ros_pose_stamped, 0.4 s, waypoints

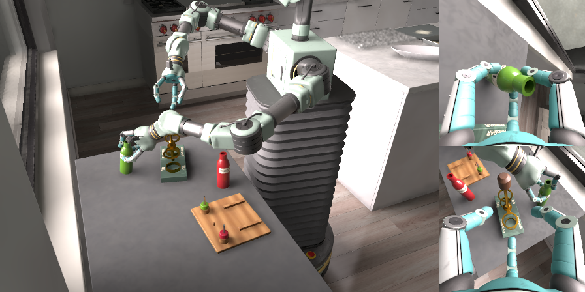R 546 41 230, 23 70 -67, 72 -59 -37, 74, tips 0 -45 147, 39 23 147, -39 23 146. L 729 155 104, 71 -34 -62, 56 -26 79, 42, tips 0 26 144, 29 -13 146, -28 -12 146. Base. Camera 623 1353 880, -17 -82 -55, -98 20 0
right_pose: {position: {x: 0.5461, y: 0.0411, z: 0.2298}, orientation: {x: -0.853, y: -0.327, z: -0.257, w: 0.314}}
right_gripper: {position: 0.0745}
right_thumb: {thumb_x: 0.0000, thumb_y: -0.0453, thumb_z: 0.1467}
right_index: {index_x: 0.0393, index_y: 0.0227, index_z: 0.1465}
right_middle: {middle_x: -0.0390, middle_y: 0.0225, middle_z: 0.1465}
left_pose: {position: {x: 0.7288, y: 0.1554, z: 0.1035}, orientation: {x: 0.760, y: 0.480, z: 0.232, w: 0.372}}
left_gripper: {position: 0.0425}
left_thumb: {thumb_x: 0.0000, thumb_y: 0.0259, thumb_z: 0.1441}
left_index: {index_x: 0.0288, index_y: -0.0131, index_z: 0.1459}
left_middle: {middle_x: -0.0277, middle_y: -0.0118, middle_z: 0.1457}
base: {forward: 0.0000, left: 0.0000, turn_left: 0.000}

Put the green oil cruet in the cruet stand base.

right_pose: {position: {x: 0.5459, y: 0.0411, z: 0.2298}, orientation: {x: -0.853, y: -0.327, z: -0.257, w: 0.314}}
right_gripper: {position: 0.0750}
right_thumb: {thumb_x: 0.0000, thumb_y: -0.0455, thumb_z: 0.1467}
right_index: {index_x: 0.0395, index_y: 0.0230, index_z: 0.1465}
right_middle: {middle_x: -0.0385, middle_y: 0.0225, middle_z: 0.1464}
left_pose: {position: {x: 0.6899, y: 0.1901, z: 0.1750}, orientation: {x: 0.775, y: 0.466, z: 0.221, w: 0.365}}
left_gripper: {position: 0.0275}
left_thumb: {thumb_x: 0.0000, thumb_y: 0.0208, thumb_z: 0.1421}
left_index: {index_x: 0.0079, index_y: -0.0071, index_z: 0.1379}
left_middle: {middle_x: -0.0082, middle_y: -0.0063, middle_z: 0.1382}
